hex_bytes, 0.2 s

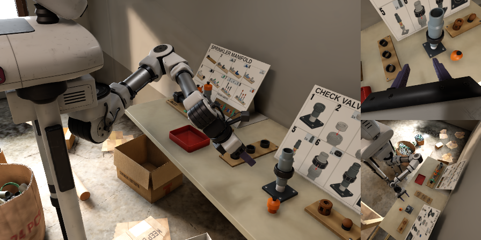R 210 545 794, 66 73 19, 27 1 -96, 59. Base. Camera 664, 1 47 88, 100 -1 0

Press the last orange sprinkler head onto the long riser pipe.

78FA518897A47FF864759800800800
